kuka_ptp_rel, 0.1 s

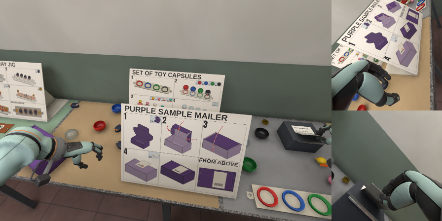R joints 43 82 -68 82 -55 -21 161, 590 -498 922, 60 0 -80, 80 0 60, 0, tips 13 34 103, 17 43 104, 3 44 104. L joints -4 58 8 132 93 -83 14, 357 303 932, 3 -2 -100, -77 64 -4, 33, tips 13 -17 105, 18 -62 105, 3 -62 105. Torso joints 271. Base. Camera 129 13 1405, 73 12 -68, 15 -99 -2

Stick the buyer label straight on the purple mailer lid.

R: PTP_REL {A1 1.00, A2 1.38, A3 0.56, A4 1.11, A5 3.87, A6 1.50, A7 -4.02}
L: PTP_REL {A1 -0.05, A2 -0.08, A3 -0.05, A4 -0.05, A5 -0.08, A6 0.04, A7 -0.11}
L: GRIP(32.6)
